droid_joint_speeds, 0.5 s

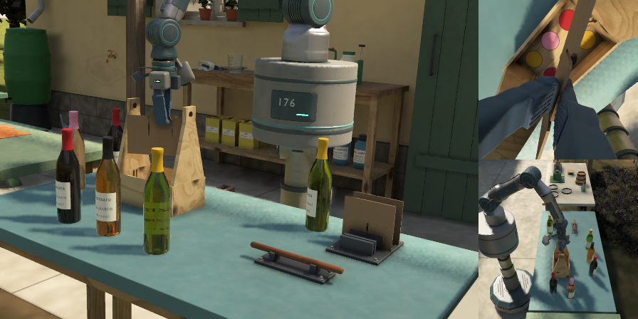R joints 34 50 104 1 27 -134, 480 -296 229, 0 2 -100, -99 -16 0, 2. Torso joints 383. Base. Camera 1917 372 514, -93 -29 -23, -30 95 4

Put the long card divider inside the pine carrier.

[-0.01, 0.13, -0.06, -0.01, -0.08, 0.56, 1.00, 0.000, 0.000, 0.000, 0.000]
